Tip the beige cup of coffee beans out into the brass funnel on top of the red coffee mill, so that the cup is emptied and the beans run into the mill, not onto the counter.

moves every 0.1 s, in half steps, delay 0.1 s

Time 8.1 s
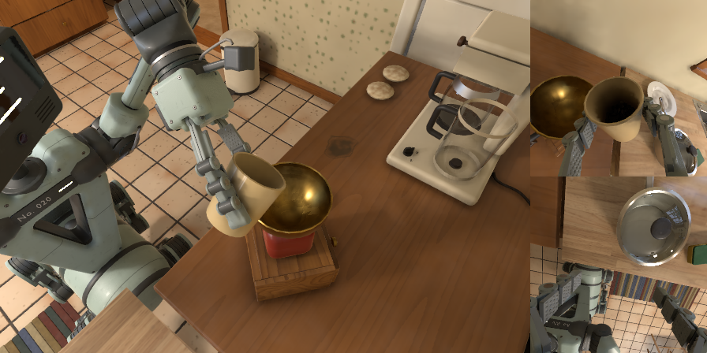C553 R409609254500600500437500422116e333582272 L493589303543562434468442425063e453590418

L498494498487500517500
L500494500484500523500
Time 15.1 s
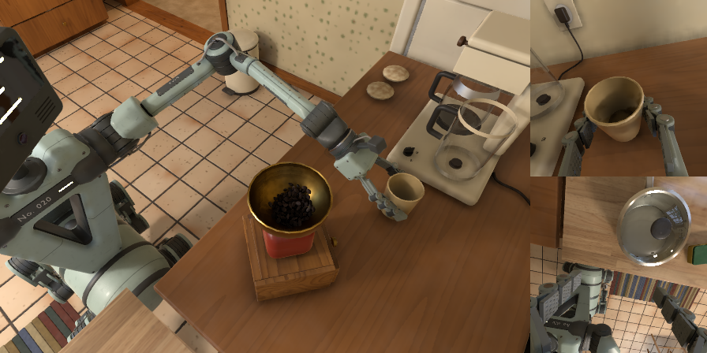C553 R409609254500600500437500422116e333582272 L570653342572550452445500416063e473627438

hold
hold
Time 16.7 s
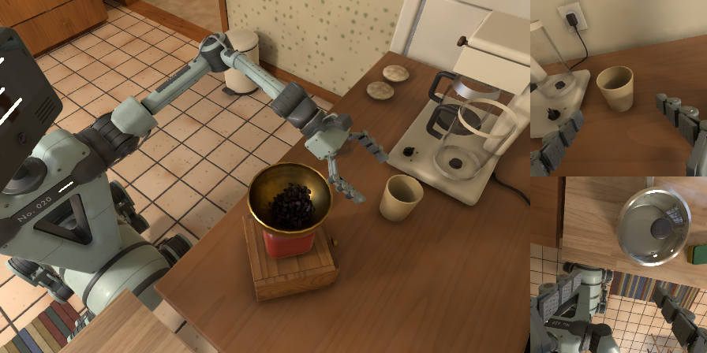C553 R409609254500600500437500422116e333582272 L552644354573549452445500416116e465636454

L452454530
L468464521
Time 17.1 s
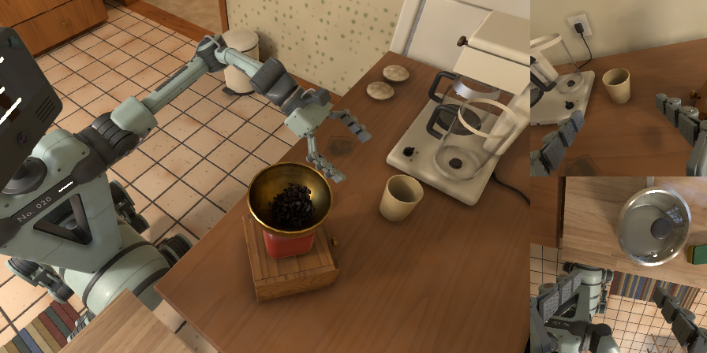C553 R409609254500600500437500422116e333582272 L544636359573550452445500416116e463639458

hold
hold
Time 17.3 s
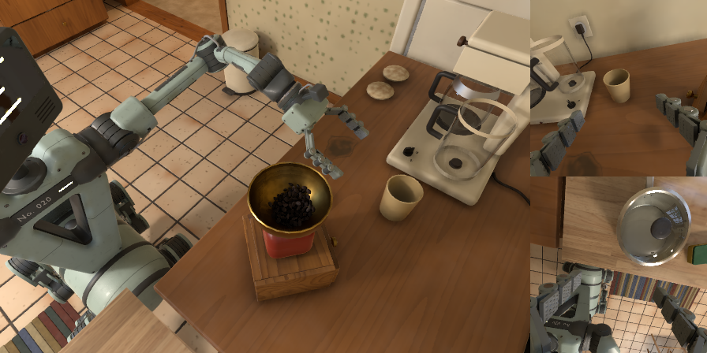C553 R409609254500600500437500422116e333582272 L543636360572550452445500416116e463639458

hold
hold
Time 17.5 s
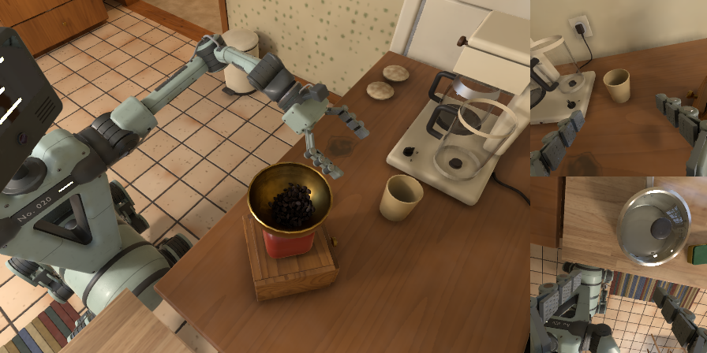C553 R409609254500600500437500422116e333582272 L543636360572550452445500416116e463639458

hold
hold
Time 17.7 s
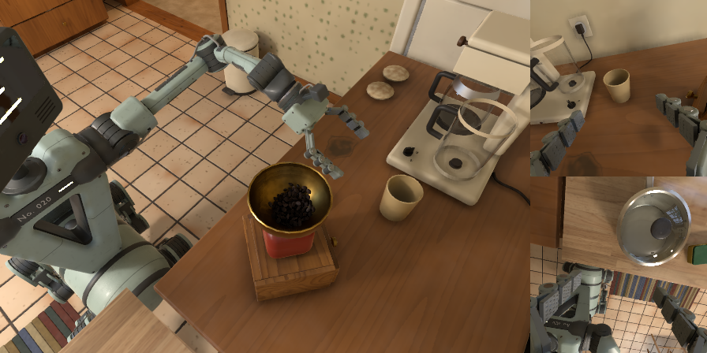C553 R409609254500600500437500422116e333582272 L544636360572550452445500416116e463639458

hold
hold
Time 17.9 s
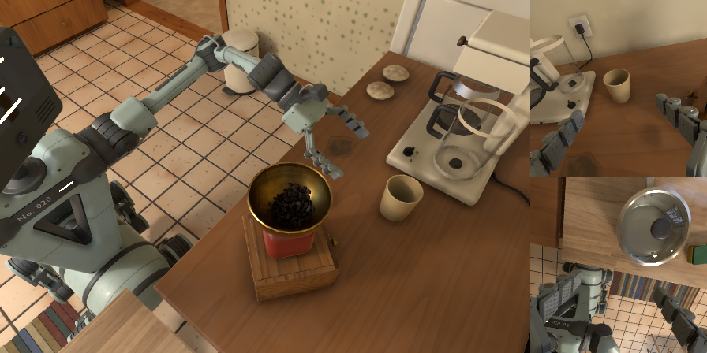C553 R409609254500600500437500422116e333582272 L544636360572550452445500416116e463639458

hold
hold
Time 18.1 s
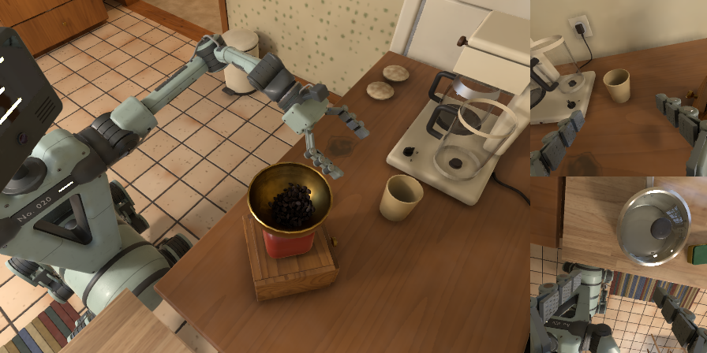C553 R409609254500600500437500422116e333582272 L544636360572550452445500416116e463639458

done
